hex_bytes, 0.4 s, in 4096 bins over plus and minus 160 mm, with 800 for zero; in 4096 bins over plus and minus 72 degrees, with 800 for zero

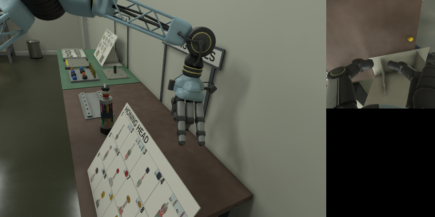R 86 372 578, -11 99 -8, 22 -5 -97, 34, tips 0 -30 158, 30 125 157, 0 27 160, -30 122 159. Camera 580, 4 48 88, 100 -9 0

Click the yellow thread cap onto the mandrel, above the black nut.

8CFB52B087F5804793C60800800800800800800800800800800800800
